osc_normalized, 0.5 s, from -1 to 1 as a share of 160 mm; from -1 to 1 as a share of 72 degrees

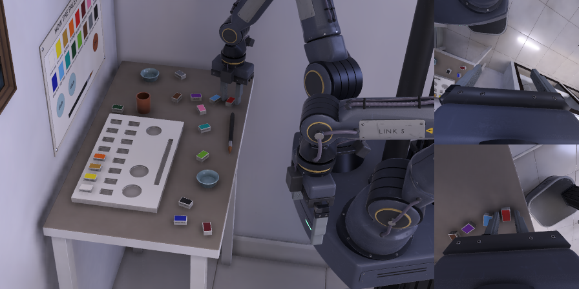R 234 -502 21, 0 0 -100, -79 61 0, 32. L 260 240 270, 0 0 -100, 0 100 0, 110. Base. Camera 643 1154 1209, -17 -76 -62, -98 20 3

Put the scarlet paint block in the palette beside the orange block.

[-0.001, -0.003, -0.015, 0.000, 0.000, 0.000, 1.00, 0.000, 0.000, 0.000, 0.000, 0.000, 0.000, -1.00, 0.000, 0.000, 0.000]
